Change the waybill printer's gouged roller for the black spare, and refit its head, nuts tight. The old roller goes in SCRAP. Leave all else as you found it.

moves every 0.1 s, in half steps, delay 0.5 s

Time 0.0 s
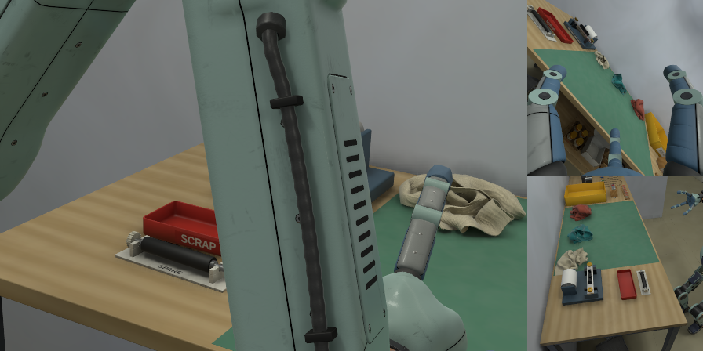C520 R531571390528508596590464476142t500418647i571541647m429541647e489490362

hold
B504502500
B515507500
B530513500
B542518500
B549521500
B550521500
B545519500
B536516500
B524510500
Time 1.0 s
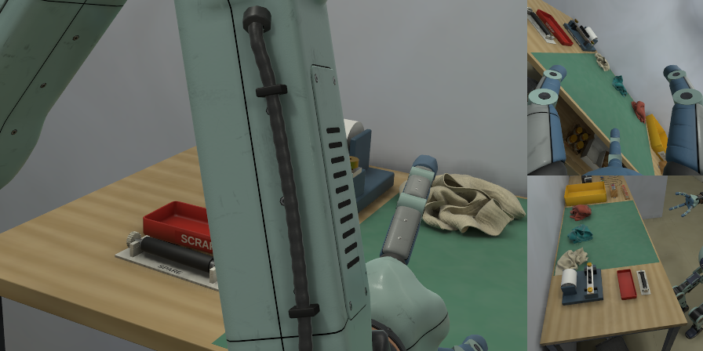C520 R529571398528507596590464476142t500418647i571541647m429541647e487490368

B510503500
B510496500
B522490500
B536486500
B541485500
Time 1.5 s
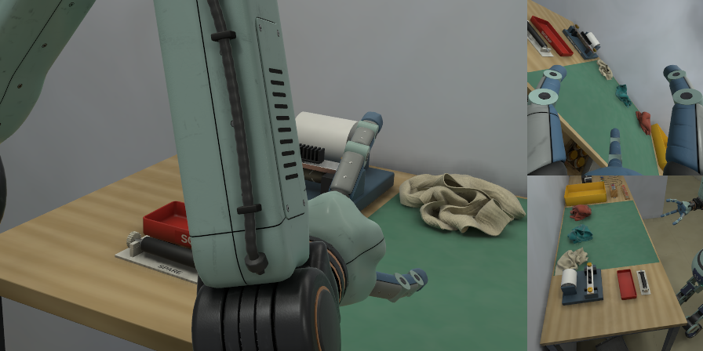C520 R522571426529508596590464476142t500418647i571541647m429541647e480490397

B535488500
B521493500
hold
hold
hold
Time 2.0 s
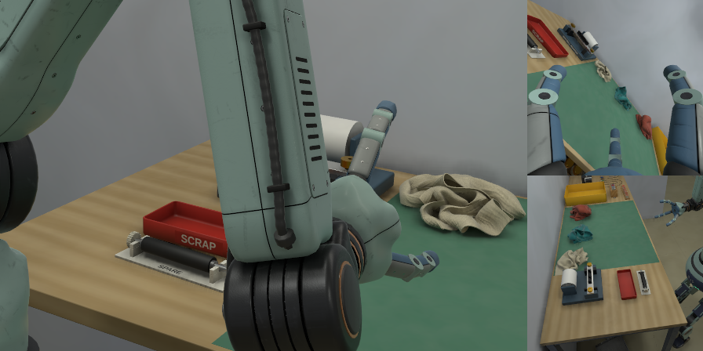C520 R530571439528508596590464476142t500418647i571541647m429541647e488490410

hold
hold
hold
hold
R501502522495502514500t500505500i495497500m505497500
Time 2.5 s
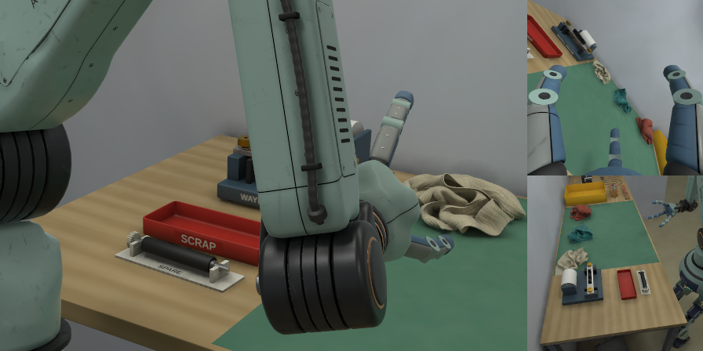C520 R533571442528507596590464476142t500418647i571541647m429541647e491490415

R504504549490502527500t500512500i490494500m510494500
R503504573486504536500t500511500i490494500m510494500
R504506583484508545500t500509499i491495499m509495499
R503508590481510548500t500506500i491495500m509495500
R505508589481512548500t500505500i490495500m510495500
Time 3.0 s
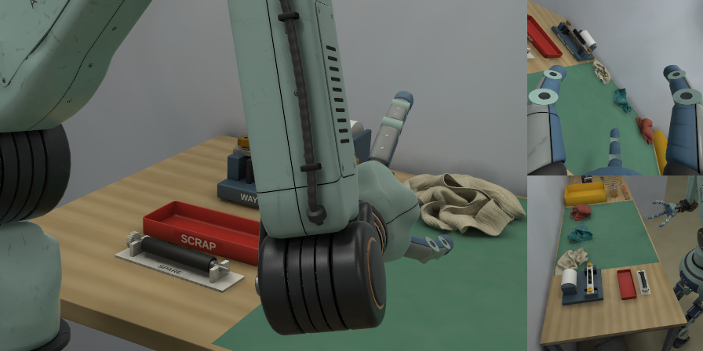C520 R533571443529508595591465476142t500418647i571541647m429541647e491490414

R506506591481516548500t500506500i490494500m510494500
R506506591480518546500t500507500i490494500m510494500
R505508589480520544500t500508500i490494500m510494500
R507508589480522544500t500508500i490494500m510494500
R508506591479524542500t500508500i490494500m510494500
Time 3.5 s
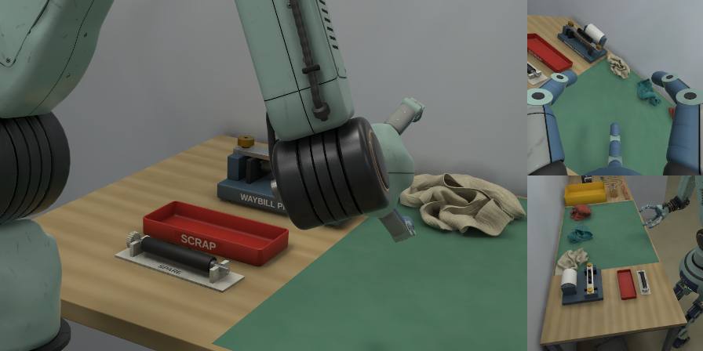C520 R534574467527535590596503471111t500434647i554531647m446531647e478481437

R505506589479526540500t500509500i490494500m510494500
R506508591479530540500t500509500i489494500m511494500
R508508591478530536500t500511500i489494500m511494500
R508508591477532534500t500512500i490494500m510494500
R508508591477534534500t500512500i495497500m505497500
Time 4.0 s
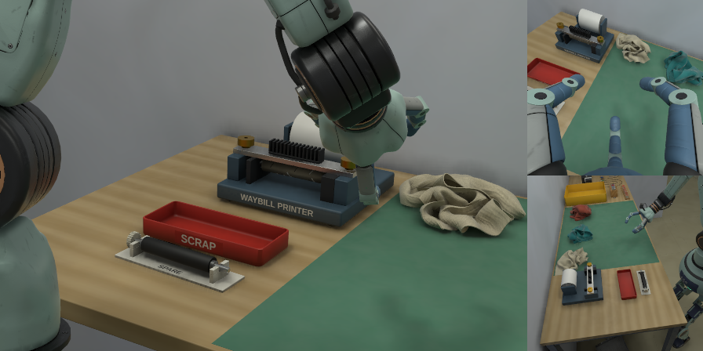C520 R536576492523560577580534450080t500446647i539522647m461522647e462477452

R508506591477536532500t500512500i497498500m504498500
R508506591478538530500t500504499i494497498m506497498
R508508591478540528500t500516494i478487489m522488489
R508510591476540527500t500505499i495497498m505497498
R508510593475542523500t500515496i486492493m514492493
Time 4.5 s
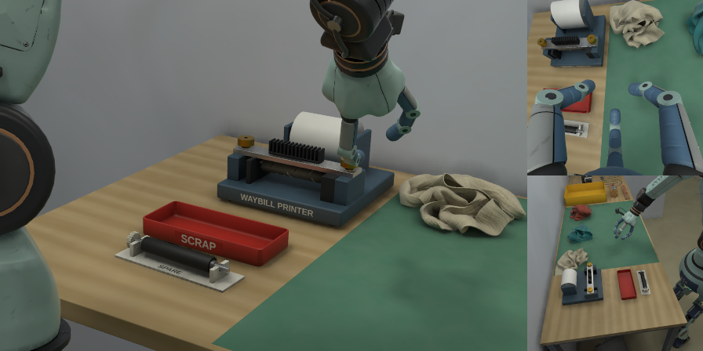C520 R538579516517580557547544424047t500463647i525514647m475514647e461478459

R508508591476542520500t500497503i512507505m488507505
R508508591476542518500
R510510590475544516500
R509520586475544514500m494503502
R506528577476542510500
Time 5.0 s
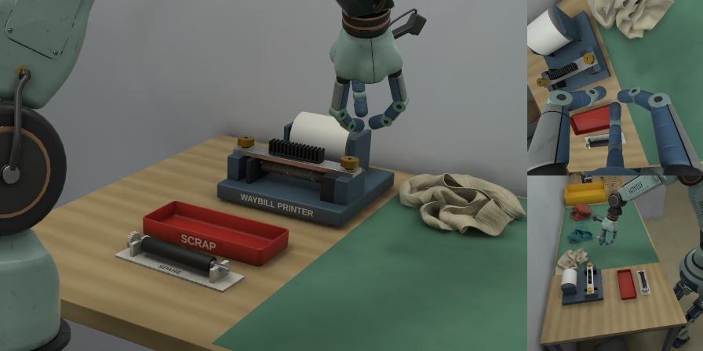C520 R539581539510593535509534407018t500476644i512507642m488507642e469484469

R506530558481532507500
R505528538487522505500
R502516518494512501500
hold
hold
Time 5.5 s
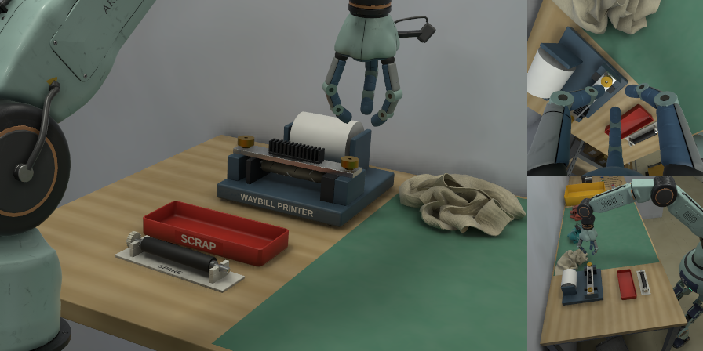C520 R541586564502600506464507407036t500474646i522513646m478513646e484510495

R500498500500500500500
hold
hold
hold
R492522494
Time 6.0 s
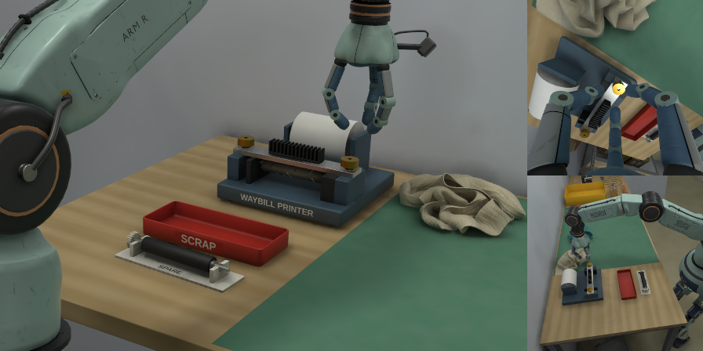C520 R541590569500600500454500411036t500474647i523513646m477513646e488520501

R486544491
R484550492500498500500
R486546493
R492540494
R497530497
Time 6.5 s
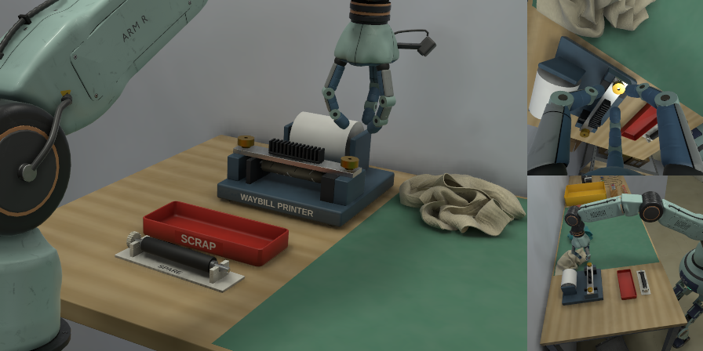C520 R541592568500600500454500411036t500474647i523513646m477513646e487519501

R500516500
hold
hold
hold
Rt500505500i497498500m504498500
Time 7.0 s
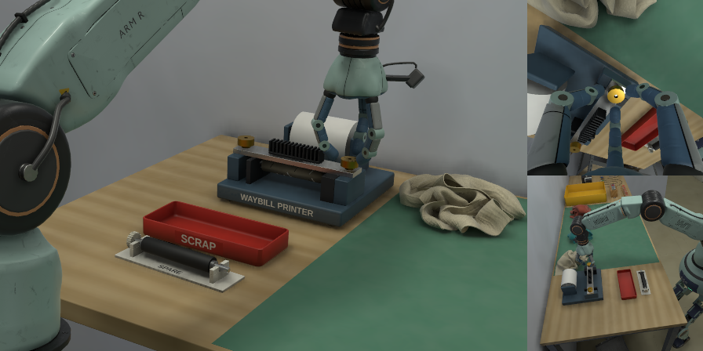C520 R538603567500600500455500411036t500474647i523513646m477513646e486518501

R500500500502498500500
R500500500500496500500t500505500i497498500m504498500
R500500500500496502500t500505500i496498500m504498500
R500502500500496502500t500505500m504498500
R500500500500488500500t500505500i496498500m504498500
R500500500500450500500t500502499i498499499m503498499
R500500500500412502500t500507496i491495495m509495495
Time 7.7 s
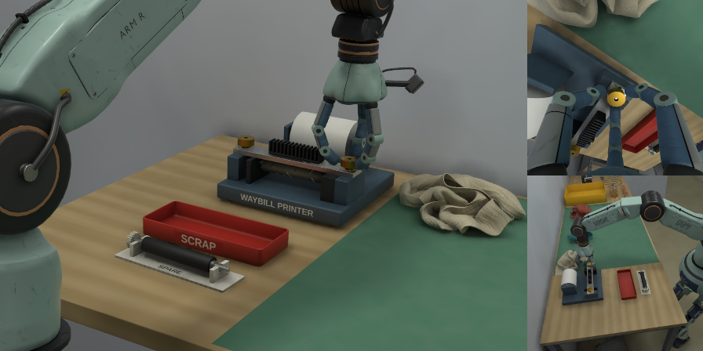C520 R538604567500600500456500410030t500478647i520512646m480512646e486519501

R502500500500394502500t500511494i485490492m517492491
R502500500500392502500t500514493i482487489m521492489
R502498500500390502500t500514493i482487489m522492488
R502498500502390501500m522493488
R502498501502390501500i483487490m522494489
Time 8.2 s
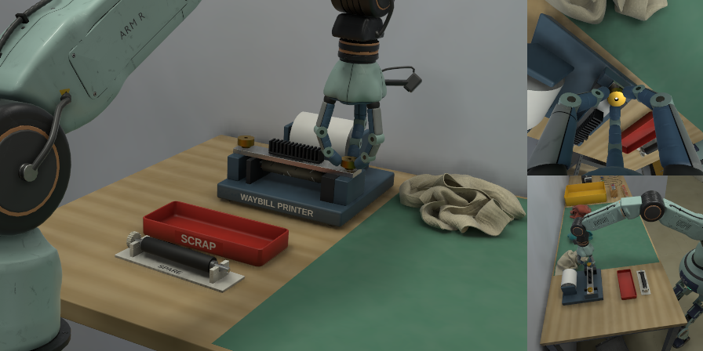C520 R538604567500600500482500402023t500482647i518512647m482508647e486519501

R504498501500390502500
R504498501500390502500
R504498501502392501500
R505498503502392501500m522495489
R503498503500390502500
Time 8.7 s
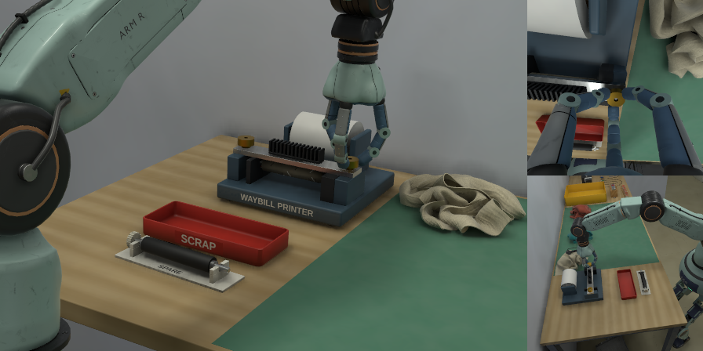C520 R537604567500600500575500434021t500483646i516511646m482507646e486519501

R503498503500390502500
R503498503500390502500i483488490m522496489
R501498504502390501500
R501498506502390501500
R501498504500390502500
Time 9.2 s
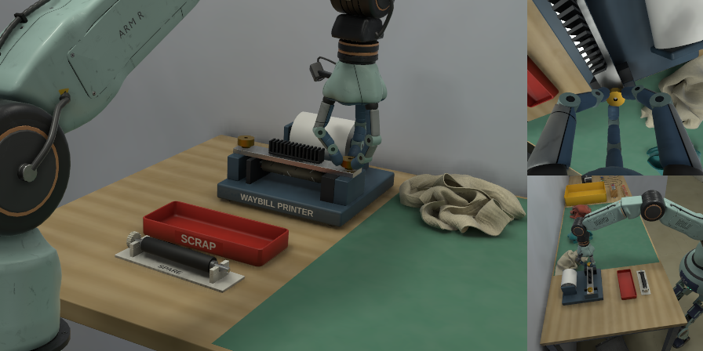C520 R537604567500600500598500521021t500483646i516509646m483507646e486519501

R499498504500390502500i481490489m519496490
R499498504500392502500
R497498505502390501500
R497498503502390501500t500515492i479491488m518494490
R497498503500390502500
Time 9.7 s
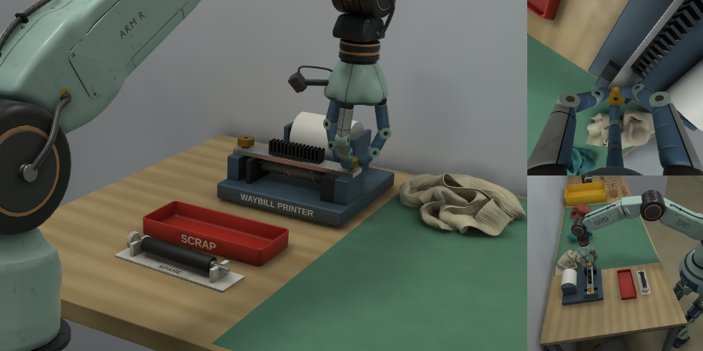C520 R538604566500600500531500595020t500482646i518508646m485508646e486519501

R499498502500390502500
R498498500500390502500
R498498500500390502500
R498498500500390502500
R498496500500390502500
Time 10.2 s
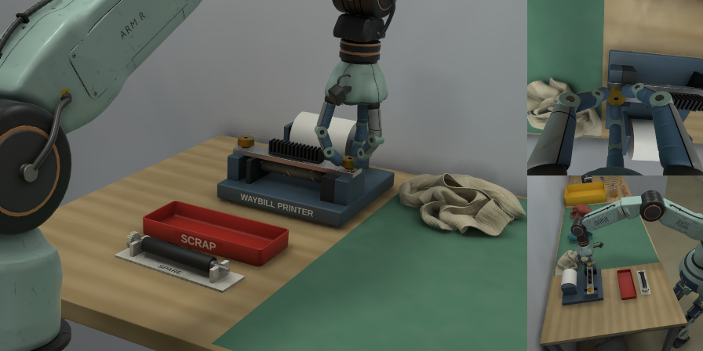C520 R538604567500600500427500568020t500483646i519508646m485509645e487519501

R500496498502396501500
R500498498502436500500
R500498498500478500500
hold
Rt500512495i481491490m517495492
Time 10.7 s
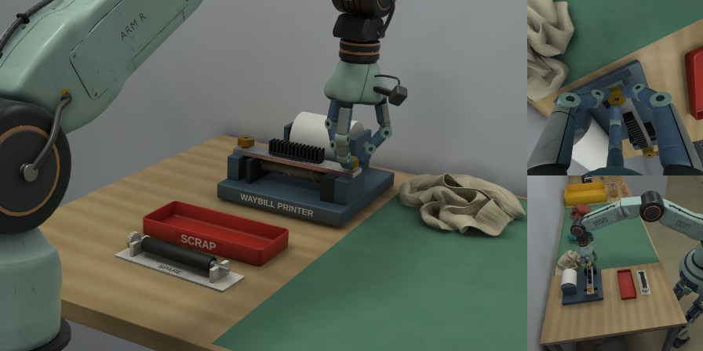C520 R538604567500600500404499471020t500484645i518509646m485509646e486519502

Rt500510496i484492493m514495494
R501498498500502500500t500503499i494497498m505498498
R501498498500510500500t500499500i501500500m499500500
R501498498500550498500t500497500i503501500m498502500
R500498500500590498500t500496499i504502499m497502499
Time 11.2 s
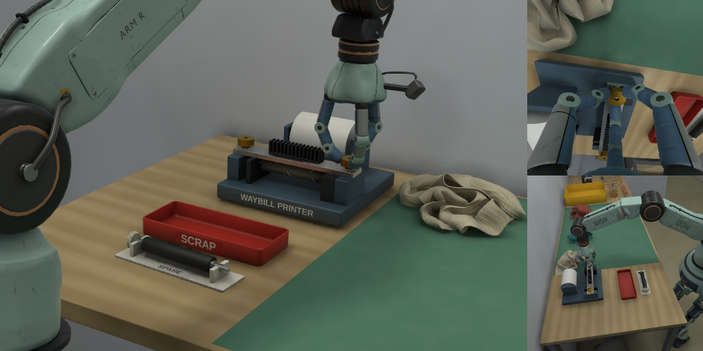C520 R538604567500600500423500437021t500483646i518509646m485509646e486519501

R500500500500608498500
R500502500500610498500t500498500i501501500m498501500
R500500500500610498500t500497501i500501501m497501501
R500500500500612498500t500497501
R500500500500610498500
R500500500500610498500t500498500i500501500
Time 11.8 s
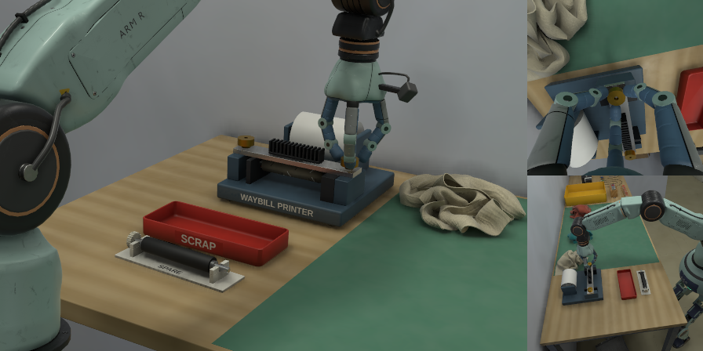C520 R538603567500600500401500489029t500479645i522511646m482511646e486519501

R500500500500612498500
R500500500500610500500
R500500500500610500500
R500500500500610498500
R500500500500610498500
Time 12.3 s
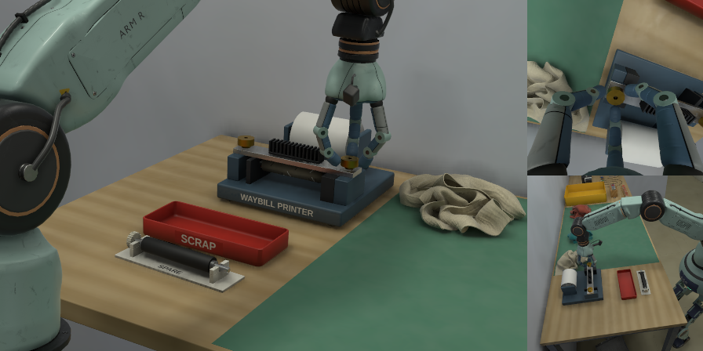C520 R538604567500600500432500573033t500476646i522512647m479512646e486519501

R500500500500610498500
R500500500500610498500
R500500500500610498500
R500500500500610498500
R500500500500612498500
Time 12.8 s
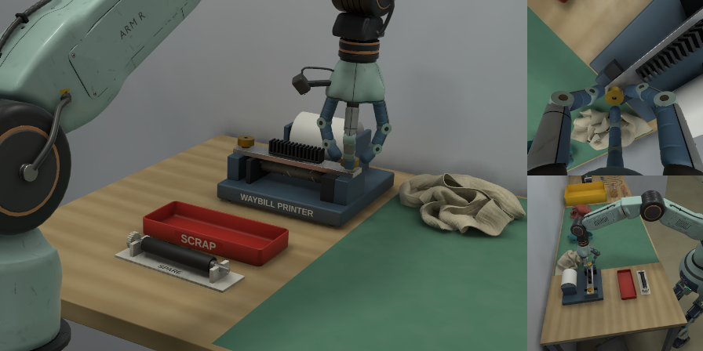C520 R538603567500600500539500592034t500475646i522513647m479512646e486519501

R500500500500610498500
R500500500500610498500
R500500500500612498500
R500500500500610498500
R500500500500610498500
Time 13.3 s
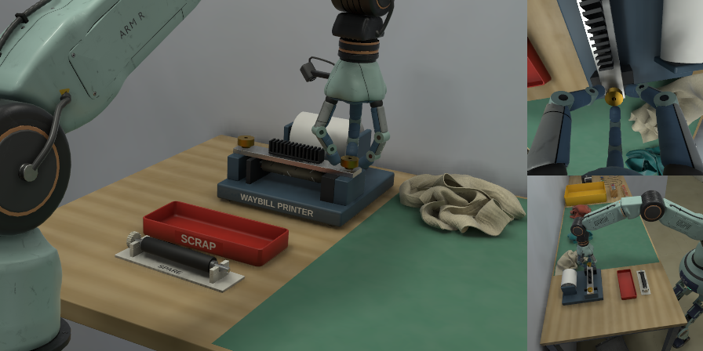C520 R538604567500600500597500523034t500475646i522513647m479512646e486519501

R500500500500610498500
R500500500500612498500
R500500500500610498500
R500500500500610498500
R500500500500604498500
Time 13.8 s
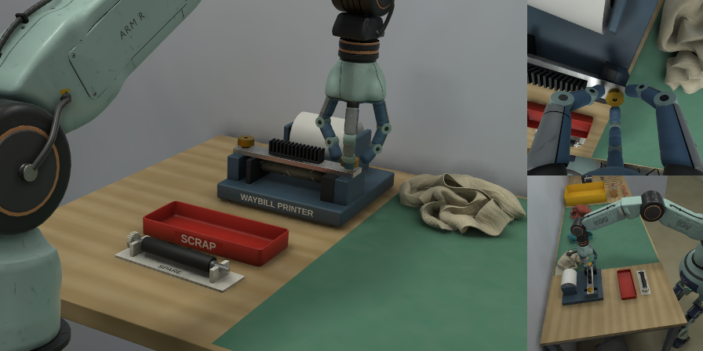C520 R538604567500600500561500421034t500475646i522513647m479512646e486519501

R500500500500564498500
hold
hold
hold
R500502498t500504500i496498500m504498500
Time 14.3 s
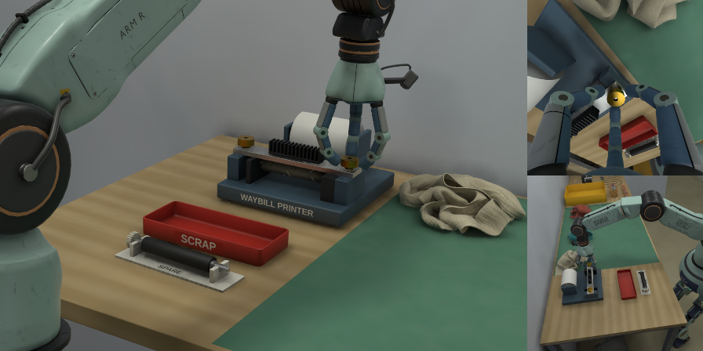C520 R538604567499600500473500404034t500475646i522513647m479512646e486519501

R498504499500498500500
R498502499500496500500t500504500i496498500m504498500
R500502500500496500500t500504500i496498500m504498500
R500500500500496500500t500504500i498499500m504498500
R500500500500488500500t500504501i500500499m500499500
R500500500500450502500t500502499i496497498m504498498
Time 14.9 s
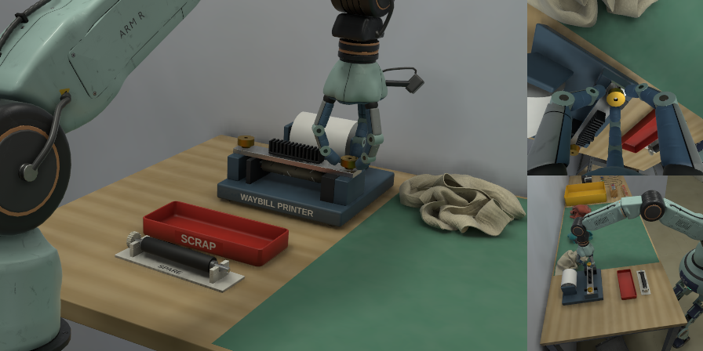C520 R538604567500600500455500411031t500477646i521512647m480511647e486518501

R500502500500412502500t500505497i490494495m509495495
R500502498500394502500t500510494i486492493m515493492
R500500500500390502500
R500498500500390502500i487492494m515495493
R502498500500392502500
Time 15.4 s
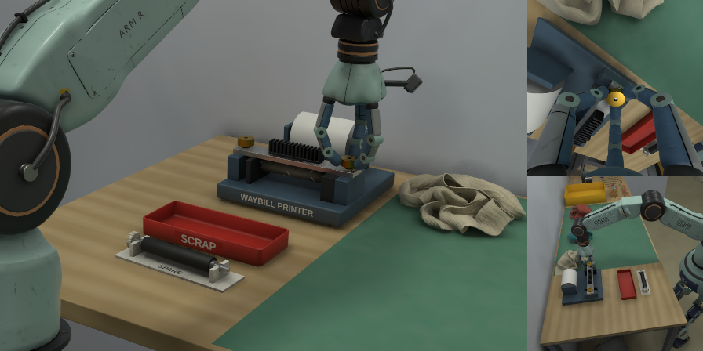C520 R538604567500600500465500406025t500481647i519511647m483510647e486518501

R502498500500390502500m515496493
R502498500500392502500i488492494m516496493
R500498500500390502500
R500498502502390501500
R500498502500388502500
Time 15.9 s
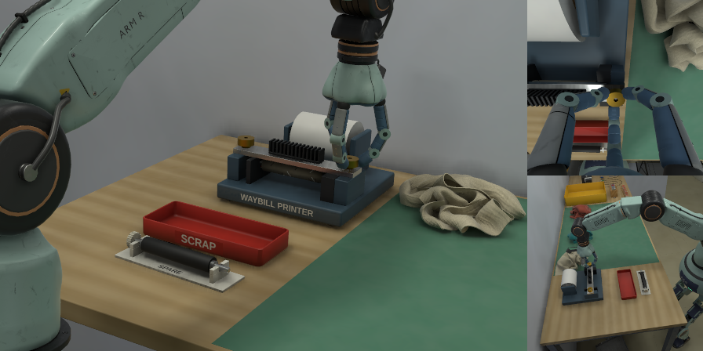C520 R537604567500600500568500427021t500482646i516510646m483507646e486519501

R500498502500390502500i489492494m516497493
R500498502500390502500
R500498502500390502500
R500498502500390502500
R500498502500392502500
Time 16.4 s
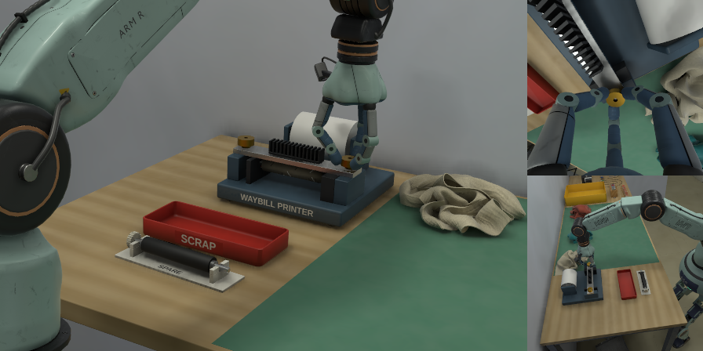C520 R537604567500600500598500521021t500482646i516510646m483507646e486518501

R500498502500392502500m516498493
R499498502500390502500
R499498502500388502500
R499498502500392502500
R498498500499392502500
